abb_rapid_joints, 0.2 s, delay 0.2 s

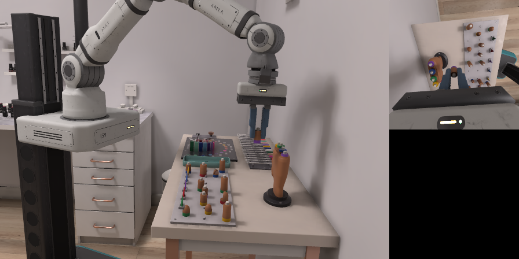R joints 9 45 76 0 60 60, 696 -101 179, -1 0 -100, -93 -36 1, 15. Torso joints 533. Base. Camera 872 -884 361, -39 89 -22, 91 41 3
MoveAbsJ [9.0,44.6,75.7,-0.2,60.4,59.8], vmax, fine, tool0;
g_MoveTo 14.8;
Set_torso [533.3];
Set_base [0.0,0.0,0.0];

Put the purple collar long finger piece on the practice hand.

MoveAbsJ [7.8,51.5,60.9,-0.2,67.9,60.9], vmax, fine, tool0;
g_MoveTo 0.4;
Set_base [0.1,0.0,0.0];
